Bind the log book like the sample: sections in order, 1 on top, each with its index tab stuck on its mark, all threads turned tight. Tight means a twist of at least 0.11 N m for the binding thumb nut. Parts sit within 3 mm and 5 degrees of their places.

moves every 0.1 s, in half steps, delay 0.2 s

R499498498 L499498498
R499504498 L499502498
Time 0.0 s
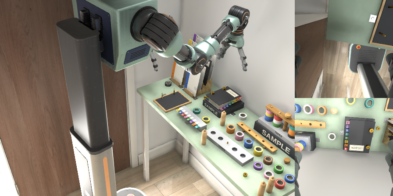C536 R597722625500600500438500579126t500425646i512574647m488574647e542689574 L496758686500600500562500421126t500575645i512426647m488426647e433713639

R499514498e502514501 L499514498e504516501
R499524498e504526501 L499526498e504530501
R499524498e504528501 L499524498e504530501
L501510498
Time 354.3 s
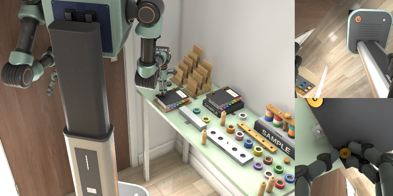C536 R516790663500600494520494402012t500484646i512515646m488511645e496720590 L389770631499600499596501473126t500575645i512426647m488426647e369694557

R499498498502414501500m500504501
R499498498502420501500
R499500498500434500500
R499500498500458500500m500502501
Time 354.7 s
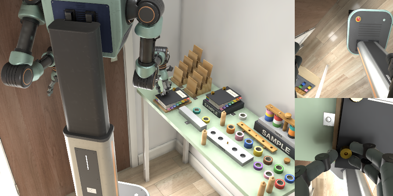C536 R515789663503600496572495430017t500482646i512517646m488515646e494720589 L389770631499600499596501473126t500575645i512426647m488426647e369694557

hold
hold
R500498500500500500500i500501500
hold
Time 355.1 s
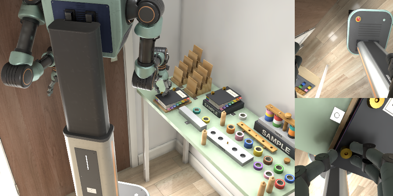C536 R515789663504600497587495451018t500482646i512517646m488517647e493720588 L389770631499600499596501473126t500575645i512426647m488426647e369694557

Rt500505500i500496500m500496500
R500500500t500506500m500495500
R500502500500502500500m500495500
Rt500502500i500498500m500495500
R501500498500504500500t500503498i500498499m500498499
R501500498500512500500t500509496i500494498m500494498
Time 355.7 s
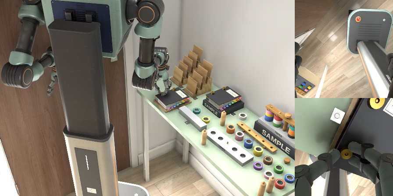C536 R515790663504600497586495450011t500486646i512515647m488514647e493720589 L389770631499600499596501473126t500575645i512426647m488426647e369694557

R501500498500520500500t500516493i500489496m500490496
R501500498500534500500t500519490i500486494m500487494
R501500498500548500500t500516493i500489496m500489495
R500500500500554500500t500517492i500489495m500487494
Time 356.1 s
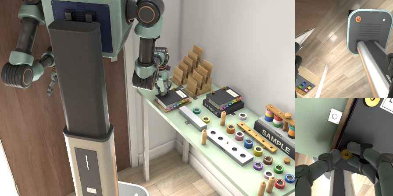C536 R515790663504600497581495441008t500487645i512513646m488513647e494720589 L389770631499600499596501473126t500575645i512426647m488426647e369694557

R500498500500554500500t500511495i500494498m500491496
R501498498498558499500t500512494i500492497m500489495
R501498498498564499500t500514493i500491496m500488495
R501498498501564498500t500516492i500489495m500486494
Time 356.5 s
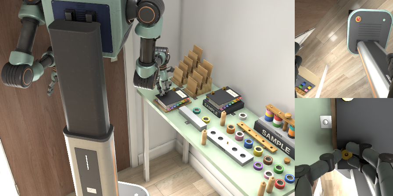C536 R515790663502600495552495415006t500489645i512512646m488512646e495720589 L389770631499600499596501473126t500575645i512426647m488426647e369694557

R501498498501556498500m500487495
R499498496500546500500t500517492i500489496
R499498496500536500500i500489495
R497498495498524499500
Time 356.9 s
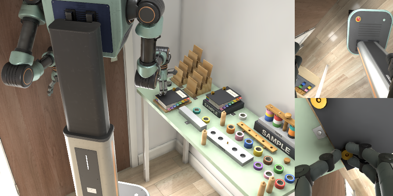C536 R516790663501600495512495401007t500488645i512511645m488513646e496720590 L389770632499600499596501473126t500575645i512426647m488426647e369694557

hold
R495500495498504499500
hold
Rt500518492i500491496m500487495
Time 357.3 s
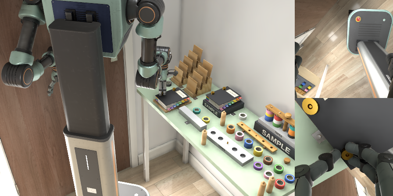C536 R516790664500600495500495400008t500487646i512510645m488513647e497720590 L389770632499600499596501473126t500575645i512426647m488426647e369694557

Rt500512494i500496497m500492496
Rt500500498i500505500m500501499
Rt500491500i500511501m500508500
Rt500490500i500513501m500508500
Rt500490501i500512502m500509501
Rt500495500i500505501
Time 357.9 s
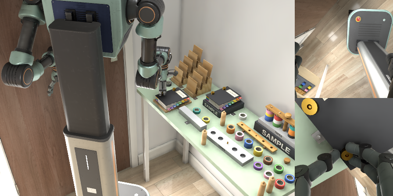C536 R516790663500600495500495400012t500485645i512513645m488515646e497720590 L389770632499600499596501473126t500575645i512426647m488426647e369694557

Rt500499500i500501500m500502500
Ri500499500m500499500
hold
hold
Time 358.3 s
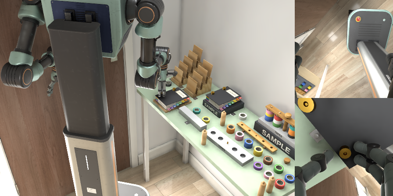C536 R515790663500600494499494400030t500476645i512523647m488523647e497720590 L389770631499600499596501473126t500575645i512426647m488426647e369694557

R500498500
R500494500
R500472500
R500446500
R500424500
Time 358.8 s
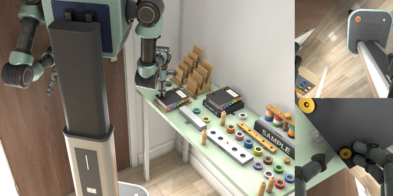C536 R516790663500600494499494400028t500476645i512522647m488522647e497720590 L389770631499600499596501473126t500575645i512426647m488426647e369694557

R501414498
R501420498
R501436498
R500462500
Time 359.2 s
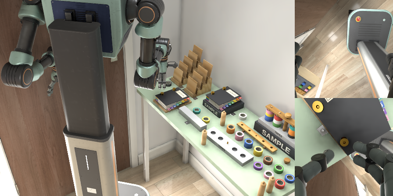C536 R516775663500600495499495400028t500477645i512522647m488522647e495720590 L389770631499600499596501473126t500575645i512426647m488426647e369694557

R500486500
hold
hold
hold
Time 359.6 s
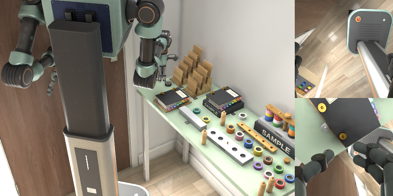C536 R516767663500600494499494400028t500477645i512522647m488522647e495720591 L389770631499600499596501473126t500575645i512426647m488426647e369694557

hold
hold
hold
hold
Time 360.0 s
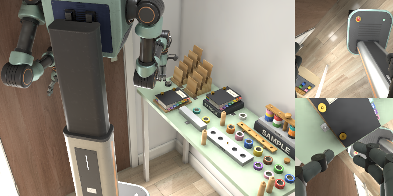C536 R516767663500600494499494400028t500477645i512522647m488522647e495720591 L389770631499600499596501473126t500575645i512426647m488426647e369694557

hold
hold
hold
hold
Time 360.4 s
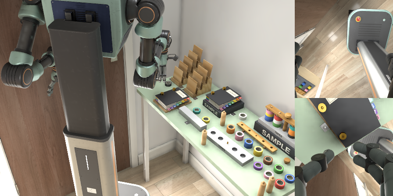C536 R516767663500600494499494400028t500477645i512522647m488522647e495720591 L389770631499600499596501473126t500575645i512426647m488426647e369694557

done
